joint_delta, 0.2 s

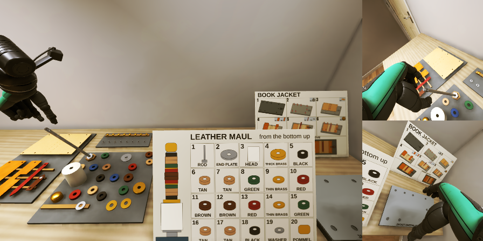R joints 88 110 -55 128 -92 78 -144, 379 -425 251, 0 0 -100, 97 -26 0, 96, tips 15 -12 123, 21 106 124, 4 106 125, -13 107 122, -28 104 102. L joints 143 73 -119 102 65 -99 104, 514 461 258, 22 -4 -98, -19 -98 -1, 25, tips 15 -19 125, 15 -75 126, 6 -44 74, -10 -40 66, -21 -39 59. Torso joints 228. Base. Camera 158 6 465, 87 6 -49, 7 -100 -1

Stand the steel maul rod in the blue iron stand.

R500499500500500501501500 L489517496506486514498492t500495500i499506500m500500500r500500499l500500500 B500500500
